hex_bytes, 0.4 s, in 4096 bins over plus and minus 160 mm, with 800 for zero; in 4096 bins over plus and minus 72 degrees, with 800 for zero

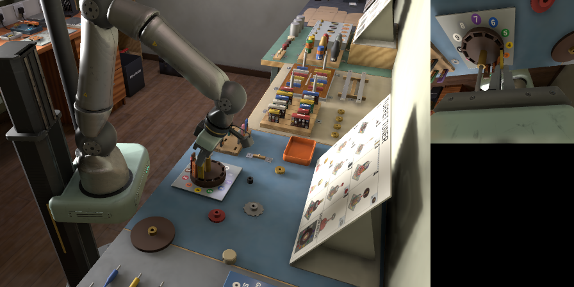R -44 601 795, -34 93 15, -41 0 -91, 5. Base. Camera 703, 0 57 82, 100 1 0

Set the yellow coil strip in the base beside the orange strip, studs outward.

8398098AF800800800FFF800800800
